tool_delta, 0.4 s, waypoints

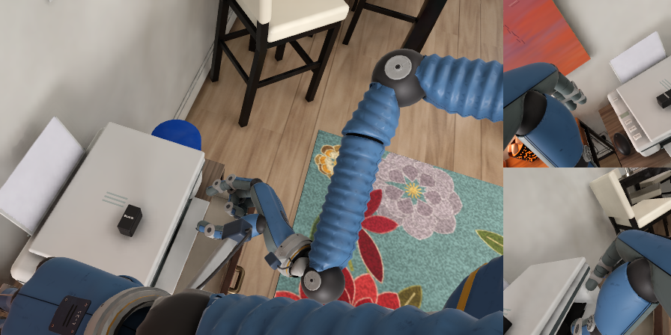R 0 855 391, -83 53 19, 18 -7 98, 38, tips 26 30 197, 27 119 200, 11 70 119, -18 64 106. L -136 588 97, 0 100 0, 96 0 -29, 154, tips 26 17 196, 37 -167 198, 7 -168 200, -22 -169 194. Camera 1701, 10 86 51, 99 -11 0

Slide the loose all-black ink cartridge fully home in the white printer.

R570497473545498470501t500500500i500500500m500501500r500500500 L501500500500500500500
